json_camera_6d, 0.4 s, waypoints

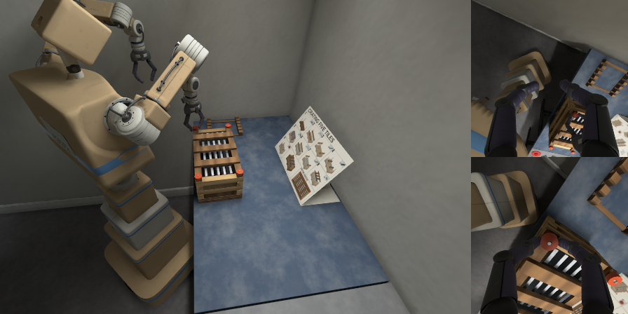R -208 -154 1121, -2 73 68, 75 -44 49, 27, tips 0 -23 146, 0 21 146. L -462 -404 1125, -2 74 67, 84 -36 41, 34, tips 0 26 146, 0 -25 146. Base. Camera 821, 2 -74 -68
{"right": {"position": [-0.208, -0.154, 1.121], "rotation": [-0.659, -0.521, 0.543, 0.752, -0.437, 0.494], "gripper": 0.027, "thumb": [0.000, -0.023, 0.146], "index": [0.000, 0.021, 0.146]}, "left": {"position": [-0.462, -0.404, 1.125], "rotation": [-0.546, -0.572, 0.611, 0.837, -0.357, 0.414], "gripper": 0.034, "thumb": [0.000, 0.026, 0.146], "index": [0.000, -0.025, 0.146]}, "base": [0.000, 0.000, 0.000]}

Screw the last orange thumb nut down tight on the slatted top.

{"right": {"position": [-0.208, -0.154, 1.121], "rotation": [-0.576, -0.563, 0.592, 0.817, -0.380, 0.434], "gripper": 0.007, "thumb": [0.000, -0.006, 0.140], "index": [0.000, -0.004, 0.136]}, "left": {"position": [-0.462, -0.404, 1.125], "rotation": [-0.546, -0.573, 0.611, 0.837, -0.356, 0.415], "gripper": 0.034, "thumb": [0.000, 0.025, 0.145], "index": [0.000, -0.025, 0.146]}, "base": [0.000, 0.000, 0.000]}
